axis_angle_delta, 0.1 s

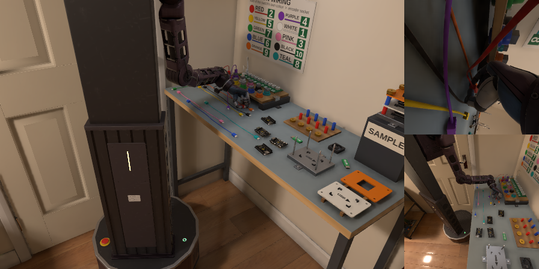R 193 -469 803, -73 -16 -67, 21 -98 0, 0, tips 13 29 89, 16 45 91, 5 37 60, -8 34 53, -18 33 48. Base. Camera -1053 -221 1446, 85 -4 -53, -4 -100 1

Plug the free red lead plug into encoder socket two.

position: 0.0 0.0 0.0; gripper: 0.0; thumb: 0.3 1.0 -0.4; index: 0.2 -0.9 -0.5; middle: 0.0 0.0 -0.3; ring: 0.0 0.0 -0.2; little: 0.1 0.0 -0.2
base: 0.0 0.0 0.0
